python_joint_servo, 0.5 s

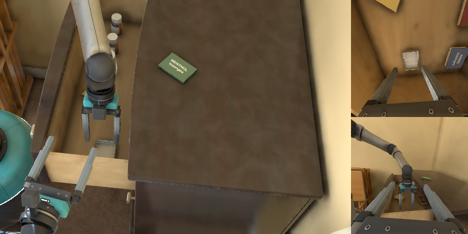R joints 57 69 -95 79 8 73 -129, 380 -200 292, 17 99 0, 98 -17 -1, 80. L joints 72 14 -112 75 85 -47 -25, 407 -41 76, 1 -26 -97, 100 2 1, 65. Torso joints 124. Camera 555 -644 1112, 3 56 -83, 99 7 9
right.servo_j([0.989, 1.205, -1.651, 1.373, 0.139, 1.268, -2.245])
right.gripper.move(0.080)
left.servo_j([1.256, 0.241, -1.951, 1.313, 1.479, -0.820, -0.437])
left.gripper.move(0.065)
torso.move(0.124)

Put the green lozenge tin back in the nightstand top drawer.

left.servo_j([1.520, 0.437, -1.917, 1.745, 1.522, -0.962, -0.246])
